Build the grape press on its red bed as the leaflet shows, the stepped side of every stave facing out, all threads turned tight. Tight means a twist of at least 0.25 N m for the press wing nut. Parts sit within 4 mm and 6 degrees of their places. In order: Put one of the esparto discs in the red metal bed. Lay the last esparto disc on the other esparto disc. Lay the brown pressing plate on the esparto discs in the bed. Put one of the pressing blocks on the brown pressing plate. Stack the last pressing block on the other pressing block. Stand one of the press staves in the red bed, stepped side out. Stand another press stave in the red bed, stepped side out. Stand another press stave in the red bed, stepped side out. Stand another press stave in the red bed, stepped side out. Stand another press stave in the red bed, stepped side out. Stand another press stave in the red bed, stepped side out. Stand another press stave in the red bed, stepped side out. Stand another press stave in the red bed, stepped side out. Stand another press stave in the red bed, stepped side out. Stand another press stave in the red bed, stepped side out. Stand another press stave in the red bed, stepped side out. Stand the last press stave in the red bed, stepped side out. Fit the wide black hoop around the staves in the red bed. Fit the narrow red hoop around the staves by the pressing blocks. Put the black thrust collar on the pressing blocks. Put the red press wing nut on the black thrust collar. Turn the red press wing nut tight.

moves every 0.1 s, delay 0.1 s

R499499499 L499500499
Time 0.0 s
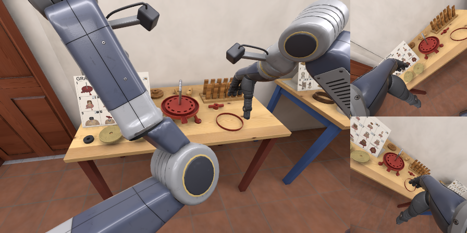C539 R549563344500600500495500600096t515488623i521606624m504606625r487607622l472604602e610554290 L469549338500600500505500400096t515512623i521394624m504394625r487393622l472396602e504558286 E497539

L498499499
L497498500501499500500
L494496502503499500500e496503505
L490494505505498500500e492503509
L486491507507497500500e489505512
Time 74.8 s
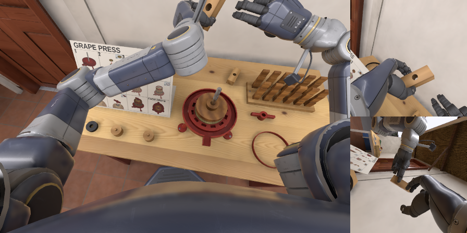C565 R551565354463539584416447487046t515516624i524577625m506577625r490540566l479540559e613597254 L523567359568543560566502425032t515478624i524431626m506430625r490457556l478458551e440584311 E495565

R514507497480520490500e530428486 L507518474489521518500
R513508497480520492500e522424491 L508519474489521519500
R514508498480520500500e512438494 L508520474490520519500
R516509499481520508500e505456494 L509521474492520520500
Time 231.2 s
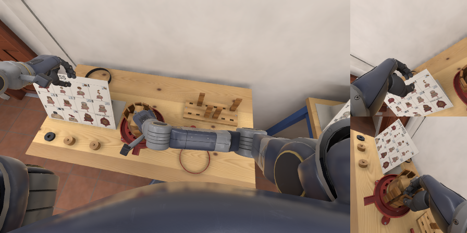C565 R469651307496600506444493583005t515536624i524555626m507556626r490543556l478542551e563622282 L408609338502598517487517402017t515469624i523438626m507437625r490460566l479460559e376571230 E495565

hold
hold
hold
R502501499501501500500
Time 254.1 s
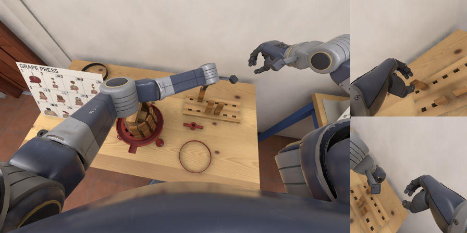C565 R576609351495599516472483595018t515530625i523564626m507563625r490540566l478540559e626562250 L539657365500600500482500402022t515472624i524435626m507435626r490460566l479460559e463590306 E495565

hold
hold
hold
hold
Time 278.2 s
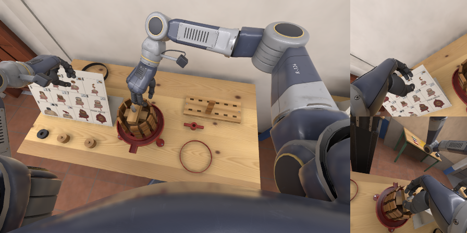C565 R479618324498600496437496423020t515529624i523564625m506564625r490541566l479539559e565565324 L408609338503598517488518402018t515470625i524437626m506437626r490459566l478461560e393606239 E495565

R553502516501489500500e525500494
R551509515501489499500e522502493
R550515515501490499500e521503492
R548521514501490499500e518506492
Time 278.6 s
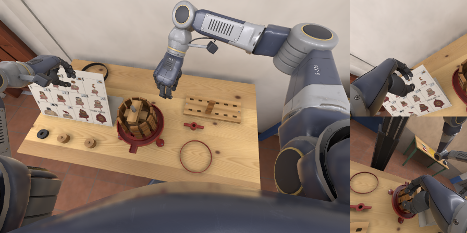C565 R501619331499600497450497414022t515529624i523565625m506565625r490541566l479539559e577564320 L408609338503598517488518402018t515470625i524437626m506437626r490459566l478461560e393606239 E495565

R545526513501491500500e514509493
R543530513501491500500e511511493
R542532512501492499500e508511494
R541533512501492499500e506509495
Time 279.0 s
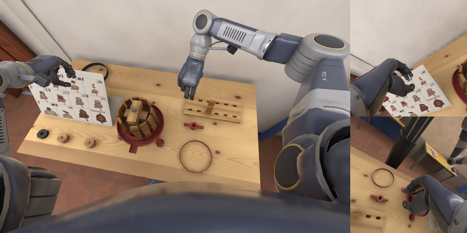C565 R521630337499600498463498407022t515529624i523565625m506565625r490541566l479539559e585568317 L408609338503598517488518402018t515470625i524437626m506437626r490459566l478461560e393606239 E495565

R540534512501492500500e504511495
R540534512501492500500e502510496
R538533511501492499500
R530531508501494499500
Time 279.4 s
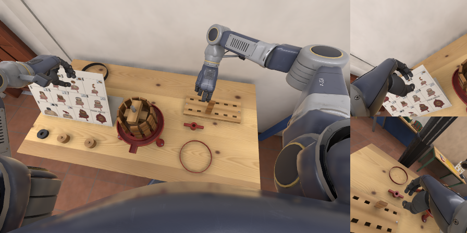C565 R539645343500600499474499403022t515529624i523565625m506565625r490541566l479539559e587572314 L408608338503598517488518402018t515470625i524437626m506437626r490459566l478461560e393606239 E495565

R520526505501496500500
R510515502
R503505500501499500500
hold
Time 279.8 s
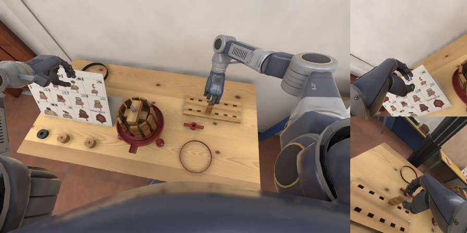C565 R549656346500600499480499402022t515529624i523565625m506565625r490541566l479539559e586577313 L408608338502598517488518402018t515470625i524437626m506437626r490459566l478461560e393605239 E495565

hold
hold
hold
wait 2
R499499498
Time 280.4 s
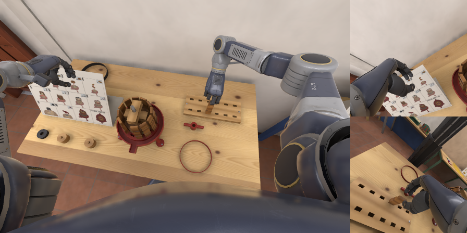C565 R549656346500600500481500402022t515529624i523565625m506565625r490541566l479539559e586577313 L408608338503598517488518402018t515470625i524437626m506437626r490459566l478461560e393605239 E495565

hold
hold
hold
hold
Re498511497
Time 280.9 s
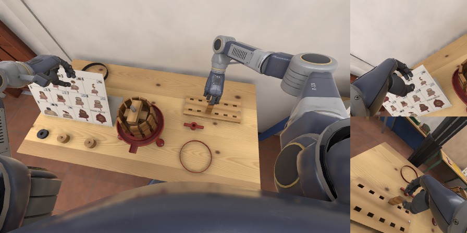C565 R548656346500600500481500402022t515529624i523565625m506565625r490541566l479539559e586577313 L408608338503598517488518402018t515470625i524437626m506437626r490459566l478461560e393605239 E495565

Re498520493
Re497521492
Re495520493
Re493520494
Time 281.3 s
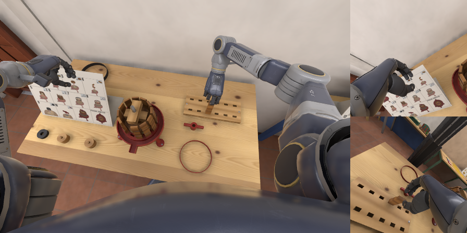C565 R548656346500600500481500402022t515529624i523565625m506565625r490541566l479539559e586584311 L408609338503598517488518402018t515470625i524437626m506437626r490459566l478461560e393606239 E495565

Re492519494
Re492516495
hold
hold
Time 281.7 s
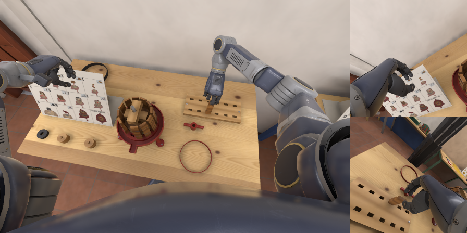C565 R548656346500600500481500402022t515529624i523565625m506565625r490541566l479539559e583592307 L408609338503598517488518402018t515470625i524437626m506437626r490459566l478461560e393606239 E495565

hold
R500507499
R500514499t500503500i500497500m500497500
R500516498t501506499i500497499m500498499
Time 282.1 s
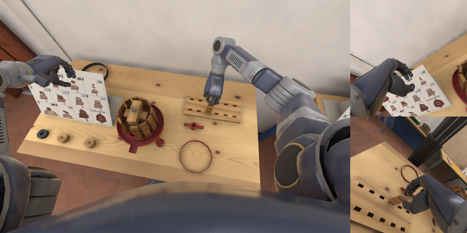C565 R548659346500600500481500402021t515529624i523565625m506565625r490541566l479539559e583593307 L408608338503598517488518402018t515470625i524437626m506437626r490459566l478461560e393606240 E495565

R500514498500499500500t500502500i500498500m500498500
R500508499t500505499i500498500m500498500
Rt500499500i501500500m500500501
R501499499
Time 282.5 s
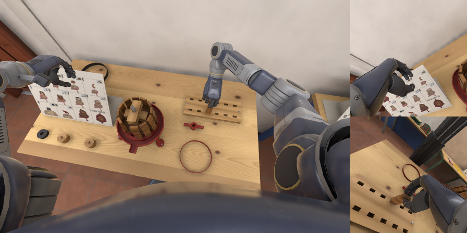C565 R548664346500600500482500402013t515534624i523562625m506562625r490541566l479539559e580594307 L408609338503598517488518402018t515470625i524437626m506437626r490459566l478461560e393606239 E495565

Rt500502501i500496500m500496500
Rm500495500
Rt500504500i500496500m500495500
Rt500506500i500495500m500495500
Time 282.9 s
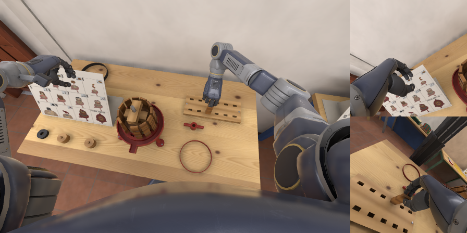C565 R548663346500600500481500402009t515535625i524558625m506559626r490541566l479539559e580594307 L408608338503598517488518402018t515470625i524437626m506437626r490459566l478461560e393606239 E495565

Rt500501500i500495500m500499500
Rt500508497i499498499m500497498
Rt501516494i498495497m500494496r500500497l500500497
Rt503522491i498493496m500491495
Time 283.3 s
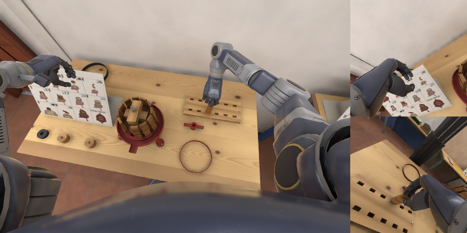C565 R548663346500600500481500402007t515536625i524557626m506557625r490541566l479539559e581594307 L408609338503598517488518402018t515470625i524437626m506437626r490459566l478461560e393606240 E495565

Rt502520492i498491496r500500497
Rm499490496r500500497l501501498
Ri498490497l501501498
Rr500500497l500501498
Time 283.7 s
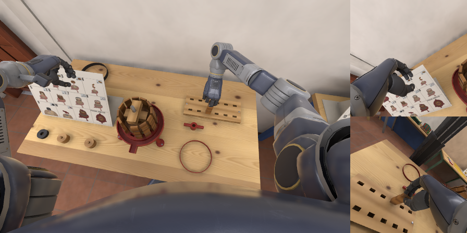C565 R548664346500600500481500402005t515537624i523557625m507557625r490540561l479540556e580594307 L408609338503598517488518402018t515470625i524437626m506437626r490459566l478461560e393606239 E495565

hold
R501497499t502519493r500501497l500500498
R501486499
R500472499r500501498l500501498
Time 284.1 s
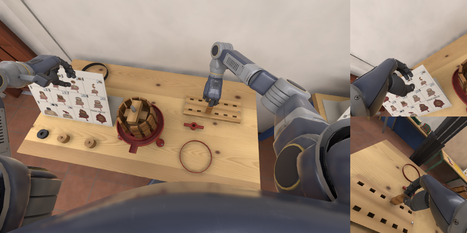C565 R548662345500600500481500402005t515537624i523557625m506557625r490541558l479541553e581594307 L408609338503598517488518402018t515470625i524437626m506437626r490459566l478461560e393606239 E495565

R500462499e514481504
R501457499r499501499l500501498e517469509
R501452499e517462510
R499449498e515457510
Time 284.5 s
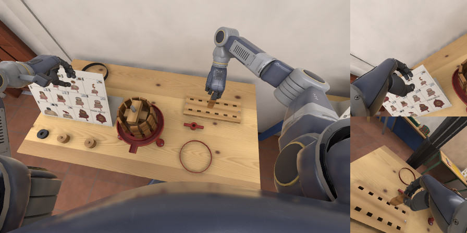C565 R548645346500600500481500402005t515537624i523557625m506556625r490542557l478542551e587586309 L408608338503598517488518402018t515470625i524437626m506437626r490459566l478461560e393606239 E495565

R491450494500501500500e510457510
R482454490500502500500e505458509
R472463485500502500500e498463509
R463472481500503500500e492475509
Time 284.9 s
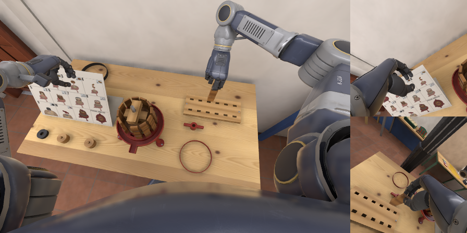C565 R542624343501600501480501402005t515537624i523557625m506556625r490542557l478542551e592567312 L407608338503598517488518402018t515470625i524437626m506437626r490459566l478461560e393606239 E495565

R457480479500503500500e487489509
R455485478499503501500e484498509
R454487477499504501500e482500509
R455488477500504500500e479498510
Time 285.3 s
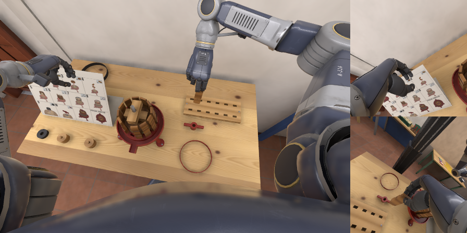C565 R523616334501600500475501403005t515537624i523557625m506556625r490542557l478542551e588560316 L408608338503598517488518402018t515470625i524437626m506437626r490459566l478461560e393605240 E495565

R455488477501504501500e477499510
R455488477501504501500e475497510
R455489477500503501500e471498510
R456488478500503501500e470497509
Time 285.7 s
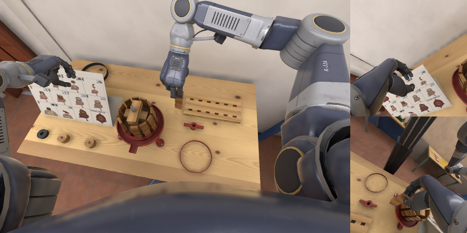C565 R503611325501600501470501405005t515537624i523557625m506556625r490542557l478542551e578559321 L408608338503598517488518402018t515470625i524437626m506437626r490459566l478461560e393605240 E495565

R456488477500504501500e467499508
R455488477500504500500e466502506
R455488477500503500500e462498505
R456489477500503501500e464494503
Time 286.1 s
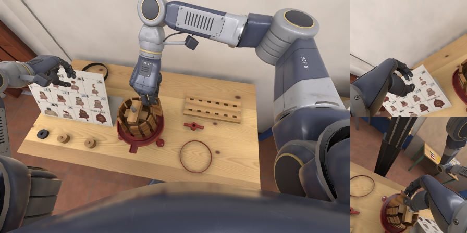C565 R482606315501600501465501406005t515537624i523557625m506556625r490542557l478542551e563559324 L408609338503598517488518402018t515470625i524437626m506437626r490459566l478461560e393606239 E495565

R456489477501504501500
R456491477501504501500
R456499477500503501500e461499496
R458508479500503501500e462500494
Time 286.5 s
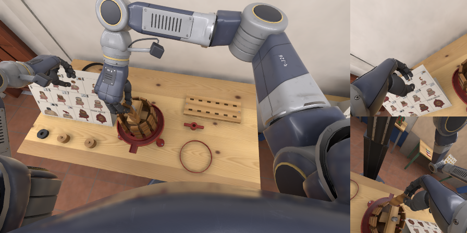C565 R462602306501600501460502408005t515537624i523557625m506556625r490542557l478542551e546556325 L408609338503598517488518402018t515470625i524437626m506437626r490459566l478461560e393606240 E495565

R467523483500503500500
R478537488
R490547493501501501500e490523495
R499550498e497524496
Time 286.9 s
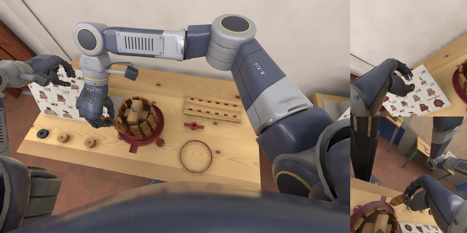C565 R448614300502600501457502410005t515537624i523557625m506556625r490542557l478542551e533560323 L408608338503598517488518402018t515470625i524437626m506437626r490459566l478461560e393605240 E495565

R504548503e500524496
R505543506t501519493r500501499e500524495
R507532511e502519496
R508521514e503511498
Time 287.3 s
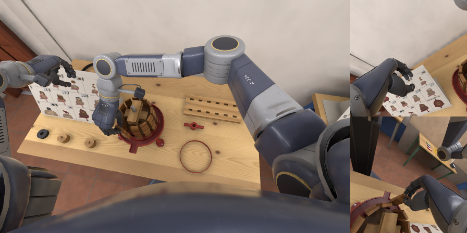C565 R449635302501600501457502410005t515537624i523557625m506556625r490543556l478542551e532571320 L408609338503598517488518402018t515470625i524437626m506437626r490459566l478461560e393606240 E495565

R506510510e501503500
hold
hold
hold
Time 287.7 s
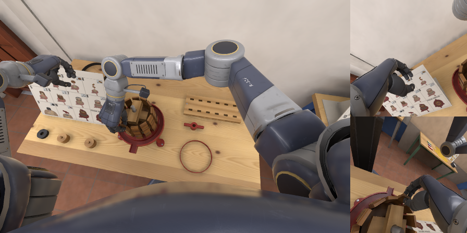C565 R451639305501600502457502410005t515537624i523557625m506556625r490543556l478542550e533573320 L408609338503598517488518402018t515470625i524437626m506437626r490459566l478461560e393606240 E495565

hold
R502499499
hold
R501500500499499500500
R501500501498498500500
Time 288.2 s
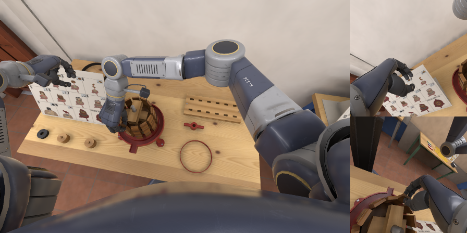C565 R451639305501600502457502410005t515537624i523557625m506556625r490543556l478542550e533573320 L408608338503598517488518402018t515470625i524437626m506437626r490459566l478461560e393606240 E495565

R500501501498498501500
R501505500
R502506499
hold
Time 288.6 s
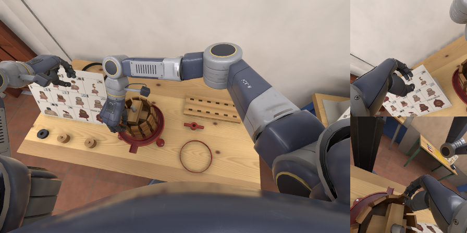C565 R451640306500600499459499409005t515537624i523557625m506556625r490543556l478542550e532575319 L408609338503598517488518402018t515470625i524437626m506437626r490459566l478461560e393606240 E495565

hold
R501500499
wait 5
R502499499
hold
R502499499
hold
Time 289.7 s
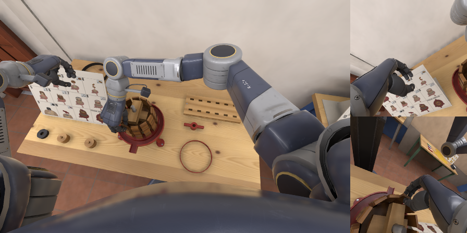C565 R451641306500600499459499409005t515537624i523557625m506556625r490543556l478542550e532575319 L408608338503598517488518402018t515470625i524437626m506437626r490459566l478461560e393606240 E495565

hold
R501502499500500499500
R500504499t501514495i499493497m499493496
R500503498t500505499i500498499m500498499
Rt500499500i500501500m500501500
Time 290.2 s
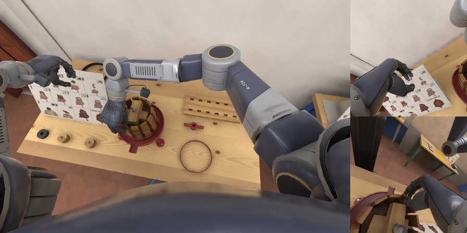C565 R451642306501600499459500409005t515537624i523557625m506557625r490543556l478542550e531576319 L408608338503598517488518402018t515470625i524437626m506437626r490459566l478461560e393606240 E495565

Rt500498500i500502500m500502500
Rt500497500i500503500m500503500
Rt500496500i500504500m500504500
Rm500504500r500498504l500498504
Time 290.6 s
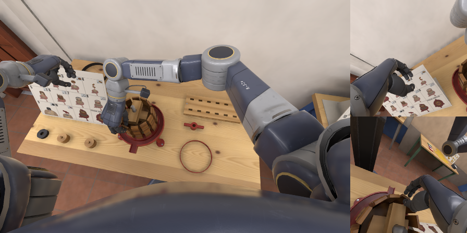C565 R451642306501600499459500409011t515534624i523560625m506560625r490543556l478542550e531576319 L408608338503598517488518402018t515470625i524437626m506437626r490459566l478461560e393606240 E495565

Rt500497500r500499504l500499503
Rt500497500r500498507l501498505
R502500500r500500504l501499503
R502498500t500497500r500501503l500500502
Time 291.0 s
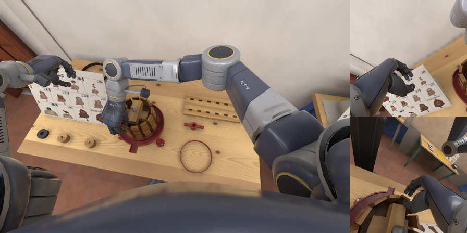C565 R451642306501600499459500409016t515532624i523562625m506563625r490541562l479540555e531576319 L408608338503598517488518402018t515470625i524437626m506437626r490459566l478461560e393606240 E495565

R501489498r500500502l500500502
R500479496t500496501r500499503
R500476496t500499501l500500502
R500478497t500501500e499488503
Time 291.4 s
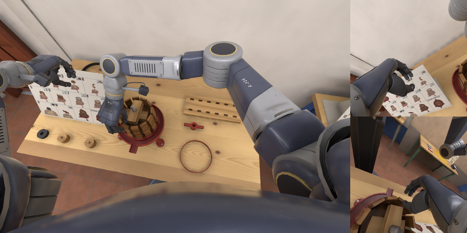C565 R450637305501600499459500409019t515529624i523562626m506563625r490541565l478539558e532574320 L408609338503598517488518402018t515470625i524437626m506437626r490459566l478461560e393605240 E495565

R501487498l501500501
hold
R501499498
Rl500499501
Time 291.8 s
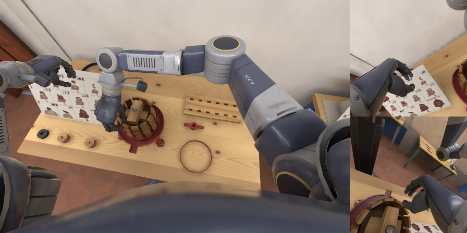C565 R450632305501600499459500409017t515531624i523562626m506563625r490540566l479540559e532571321 L408609338503598517488518402018t515470625i524437626m506437626r490459566l478461560e393606240 E495565

R501499499
hold
hold
B500501501
B503506508
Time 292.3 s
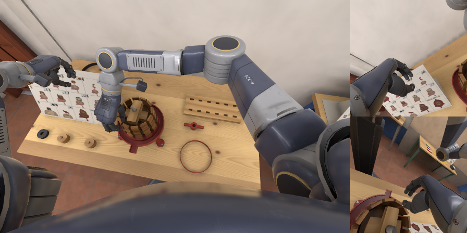C565 R450632305501600499459500409017t515531624i523562626m506563625r490540566l479539560e532571321 L408609338503598517488518402018t515470625i524437626m506437626r490459566l478461560e393606240 E495565

B507517520
B511529534
B514539545
B517546554
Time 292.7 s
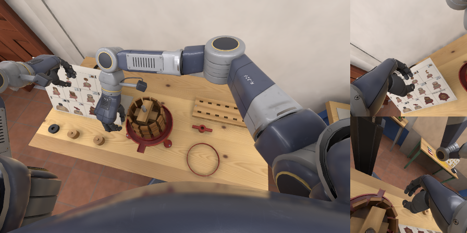C565 R449632305500600499459499409017t515531624i523562626m506563625r490540566l479539560e533571320 L407608338502598517488517402018t515470625i524437626m506437626r490459566l478461560e393606241 E495565

B519551560
B519552562
B518550560
B516546555
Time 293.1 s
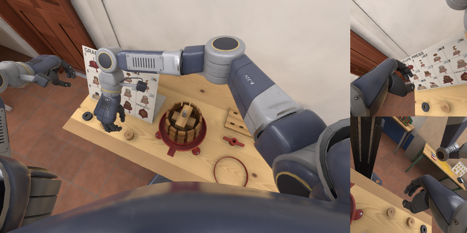C565 R450632304501600499459500409017t515531624i523562626m506563625r490540566l479539560e538571318 L408609337503598517488517402018t515470625i524437626m506437626r490459566l478461560e397606240 E495565

B514538546
B510528534
B506517520
B504508509
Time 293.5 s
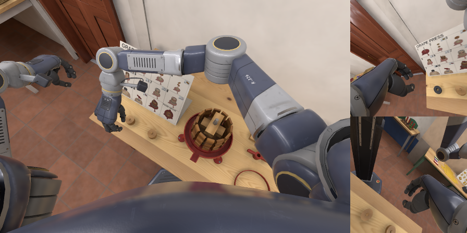C565 R451632304502600499459500409017t515531624i523563626m506563625r490540566l479539560e537571320 L409609337503598517488518402018t515470625i524437626m506437626r490459566l478461560e397606240 E495565

B508506511
B517513525
B528524541
B536532553
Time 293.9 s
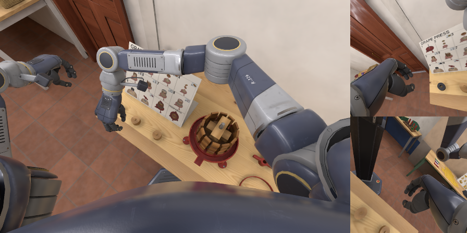C565 R449631306500600500459500409017t515531624i523563626m506563625r490540566l479539560e531571321 L407607339501598518487518402018t515470625i524437626m506437626r490459566l478461560e391606242 E495565

B542538560
B544540564
B543540564
B539536560
